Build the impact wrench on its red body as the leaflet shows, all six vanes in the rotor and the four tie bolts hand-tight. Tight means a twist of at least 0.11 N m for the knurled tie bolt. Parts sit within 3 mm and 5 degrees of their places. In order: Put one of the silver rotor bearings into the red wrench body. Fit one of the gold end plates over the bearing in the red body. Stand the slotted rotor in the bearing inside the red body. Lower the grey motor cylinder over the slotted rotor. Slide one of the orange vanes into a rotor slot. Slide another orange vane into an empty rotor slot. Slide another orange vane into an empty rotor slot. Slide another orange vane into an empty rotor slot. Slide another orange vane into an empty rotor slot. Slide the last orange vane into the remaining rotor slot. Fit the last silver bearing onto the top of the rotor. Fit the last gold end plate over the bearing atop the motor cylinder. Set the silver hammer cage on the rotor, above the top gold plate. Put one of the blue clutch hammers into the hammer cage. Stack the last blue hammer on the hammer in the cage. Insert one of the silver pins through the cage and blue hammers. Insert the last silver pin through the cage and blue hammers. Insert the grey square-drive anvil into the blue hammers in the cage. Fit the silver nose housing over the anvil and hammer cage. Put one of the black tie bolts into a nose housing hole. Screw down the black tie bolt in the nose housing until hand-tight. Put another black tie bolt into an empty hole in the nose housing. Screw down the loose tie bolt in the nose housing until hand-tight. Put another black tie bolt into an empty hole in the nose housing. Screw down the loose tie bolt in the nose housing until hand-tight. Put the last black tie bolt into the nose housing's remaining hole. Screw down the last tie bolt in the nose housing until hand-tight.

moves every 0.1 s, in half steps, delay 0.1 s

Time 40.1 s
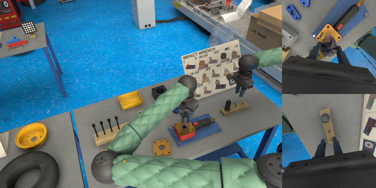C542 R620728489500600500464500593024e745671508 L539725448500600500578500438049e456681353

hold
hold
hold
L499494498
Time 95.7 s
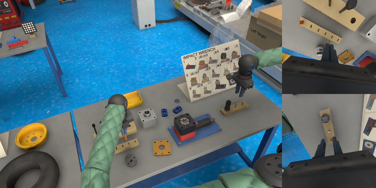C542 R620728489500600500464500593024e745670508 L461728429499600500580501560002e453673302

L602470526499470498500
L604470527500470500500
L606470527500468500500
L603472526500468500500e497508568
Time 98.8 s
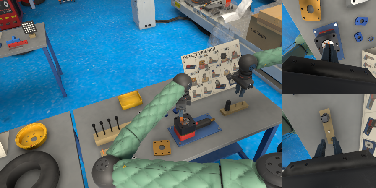C542 R621728489500600500464500593024e745670508 L533722448500600500515500599002e456684350

L499530498
L499534498
L501532497e502512499
L501524497
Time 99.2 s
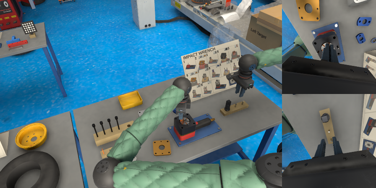C542 R621728489500600500464500593024e745670508 L533728449500600500515500599002e457687349

L501514497
L501506497
hold
hold
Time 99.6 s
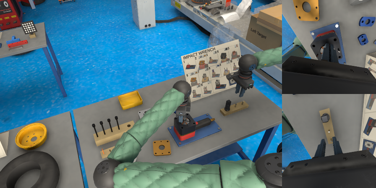C542 R621728489500600500464500593024e745671508 L533732449500600500515500599002e457688349

hold
L499496498500500500516
hold
L501498497
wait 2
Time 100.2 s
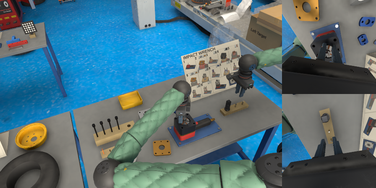C542 R621728489500600500464500593024e745671508 L533732449500600500515500599018e457688349

hold
hold
hold
L493484495
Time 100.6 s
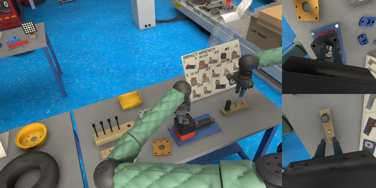C542 R621728489500600500464500593024e745671508 L533732448500600500515500599018e457688349

L480472492502504499500
L455470484502514499500
L429480477500522500500
L406490470500526500500
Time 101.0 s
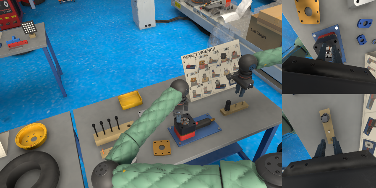C542 R621728489500600500464500593024e745671508 L528728447500600500520500598018e456686345

L400500468500528500500
L395506466501530502500e490478425
L396508468501530502500e492476428
L395508466501530502500
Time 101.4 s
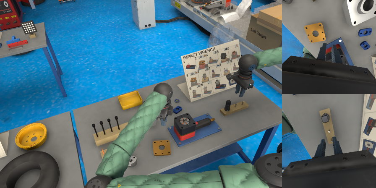C542 R620728489500600500464500593024e745671508 L508728441500600500539500592018e453681328

L398512467500530500500
L398514469498530501500
L398514469498528501500
L400514468501528502500
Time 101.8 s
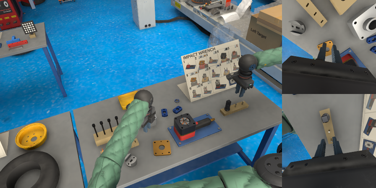C542 R620728489500600500464500593024e745671508 L485731434500600500559500581018e452677312

L398514467501530502500
L398516467501530502500e503490470
L400516468500530500500e502488472
L398516467500530500500
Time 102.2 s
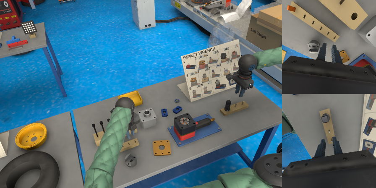C542 R620728489500600500464500593024e745671508 L464735428500600500574500567018e453675302

L400516468501530502500
L401516470501528502500
L401516470501528502500
L420512477499524503500
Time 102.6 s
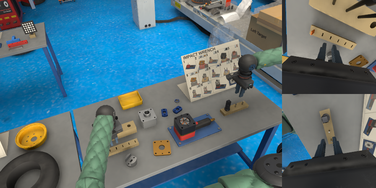C542 R620728489500600500464500593024e745671508 L441739421500600500587499549018e454673295

L442508481499518503500
L468504489501510502500
hold
hold
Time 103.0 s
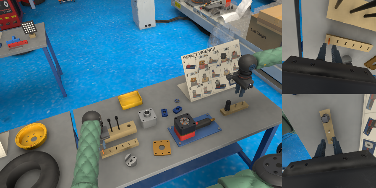C542 R620728489500600500464500593024e745671508 L428742417500600500593500537018e454673293

hold
hold
L502496499
L503494501
hold
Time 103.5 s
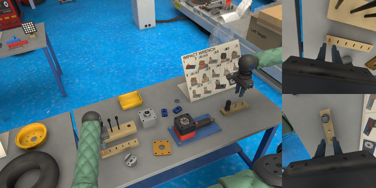C542 R620728489500600500464500593024e745671508 L428742417500600501593500537018e454673293

hold
L504496500
hold
hold
L502512499
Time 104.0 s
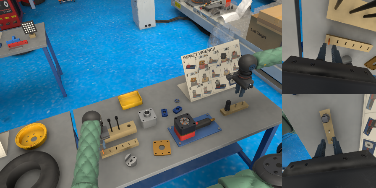C542 R620728489500600500464500593024e745671508 L428742417500600501593500537018e454673293

L504526498497500499500
L504526498e497510521
L502516499e497504517
L502506499
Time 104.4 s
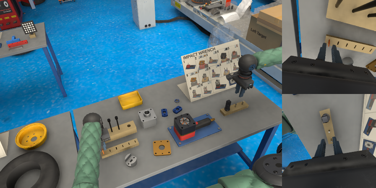C542 R620728489500600500464500593024e745671508 L428746417500600499593500537018e454674294

hold
hold
L502496499500500500482
hold
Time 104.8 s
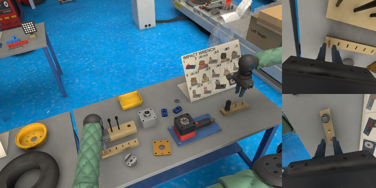C542 R620728489500600500464500593024e745671508 L428747417500600499593500537018e454674294

hold
hold
L504484498
L504460498
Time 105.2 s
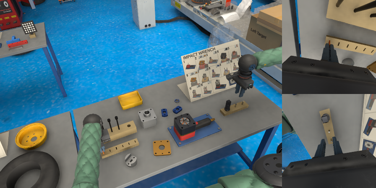C542 R620728489500600500464500593024e745671508 L428747417500600499593500537002e454674294

L507446501
L512450503500498500500
L530458508500492500500
L557462512500486500500
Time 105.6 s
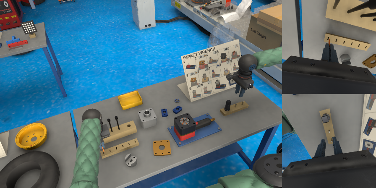C542 R620728489500600500464500593024e745671508 L430738418500600500593500538002e454672294

L585464519500480500500
L600464523500476500500
L608464526500472500500e494502534
L611468528500472500500e493504541
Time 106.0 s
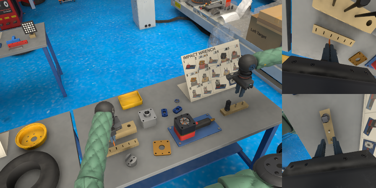C542 R620728489500600500464500593024e745671508 L447731422500600500586500552002e454672295

L609470527500472500500e493506546
L608472526499474498500e493510546
L608472526501474497500e494508552
L608472526500472500500
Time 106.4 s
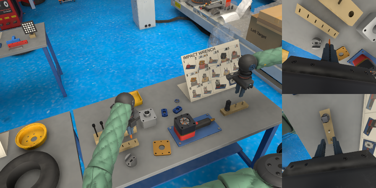C542 R620728489500600500464500593024e745671508 L473725429500600500572500570002e452672304

L608472526500472500500
L612474526500472500500
L611476527499472498500
L609476527499472498500
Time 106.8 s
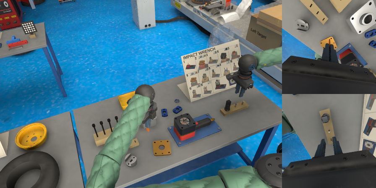C542 R620728489500600500464500593024e745671508 L493720434499600500558501582002e452674313

L608476526500474500500e502510588
L608478526500474500500
L611478527502472499500
L611480527502472499500
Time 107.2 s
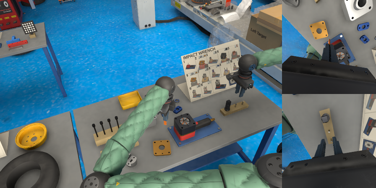C542 R620728489500600500464500593024e745671508 L515716440500600499540501592002e452676330

L610484525500472500500
L607490524499472498500e520512601
L587498520499478498500e520512583
L562506514502484499500
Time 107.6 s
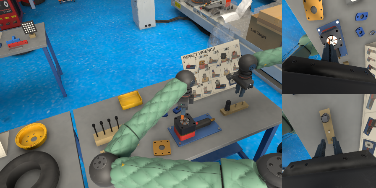C542 R620728489500600500464500593024e745671508 L538714445500600499521501598002e455679350

L536510505502490499500
L513506498
L503500496
hold
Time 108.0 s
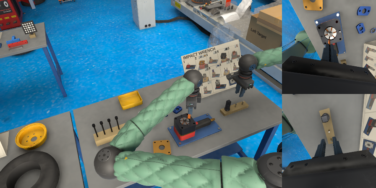C542 R621728489500600500464500593024e745670508 L544715447500600500515500599002e458681358

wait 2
L499498498
L496498497
hold
L498498496
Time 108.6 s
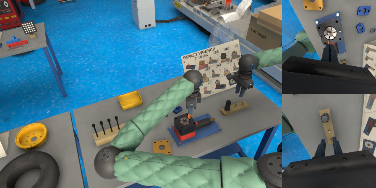C542 R621728489500600500464500593024e745670508 L544716447500600500515500599002e458681358

hold
hold
L499508498
L497520499
L499526498
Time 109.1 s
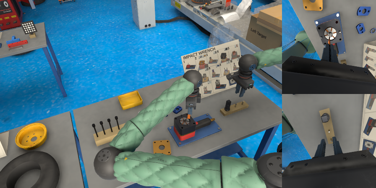C542 R621728489500600500464500593024e745670508 L544716447500600500515500599002e458681357

L498522496
L501518497
L501516497
L501522497
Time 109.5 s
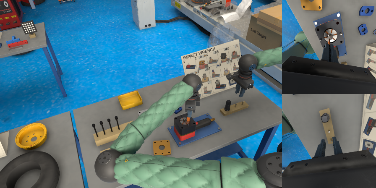C542 R621728489500600500464500593024e745670508 L543722447500600500515500599002e458684356

L499530498
L499534498
L498532496
L500524496
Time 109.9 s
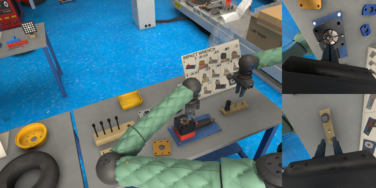C542 R621728489500600500464500593024e745670508 L544728447500600500515500599002e458687356

L501516497
hold
hold
L499498498
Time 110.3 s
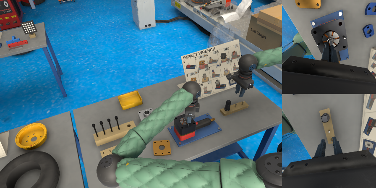C542 R621728489500600500464500593024e745670508 L544732447500600500515500599002e459689355

hold
L499498498500500500516
hold
hold
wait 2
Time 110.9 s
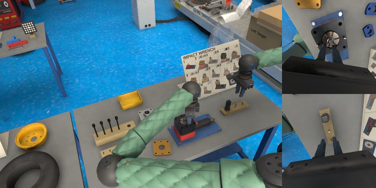C542 R621728489500600500464500593024e745670508 L544732447500600500515500599018e459689355

hold
L499494498
L499474498
L500454500500500500503
L499450512500506500503e500474522
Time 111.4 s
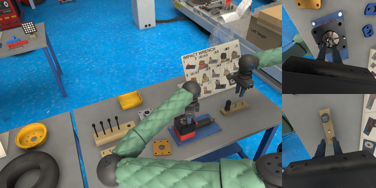C542 R621728489500600500464500593024e745670508 L543730447500600500515500599018e459689355

L499460525500512500503
L495478545500522500500
L493494559500528500504
L490510571500534500500
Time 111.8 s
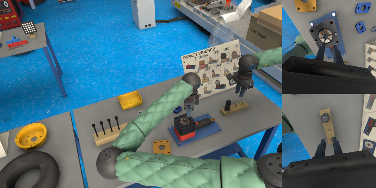C542 R621728489500600500464500593024e745671508 L543722452500600500524500597024e459684361

L489522574501534502505
L490530576501536502500
L490534576502536499504
L491540578502538499500e526510554
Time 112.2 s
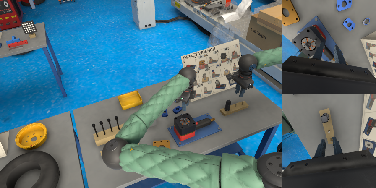C542 R621728489500600500464500593024e745670508 L541727469500600499547501588033e463685371

L491542578503536501504
L488542577503536501500
L489546579500536500504
L489548579500536500500
